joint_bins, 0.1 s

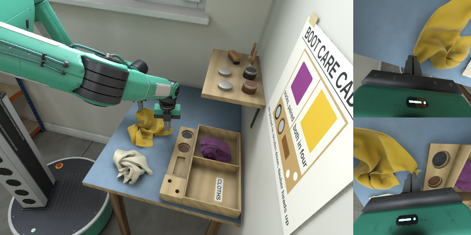R joints 73 8 -116 65 -97 58 -21, 627 -27 69, 3 -2 -100, 99 -10 4, 1. L joints 12 6 -26 96 10 -102 19, 501 116 70, 2 0 -100, -14 -99 0, 2. Torso joints 840. Base. Camera 568 -697 731, 11 74 -66, 99 -8 7

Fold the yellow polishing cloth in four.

127 127 129 123 130 128 124 0 130 127 128 125 128 129 127 0 128 124 125 129
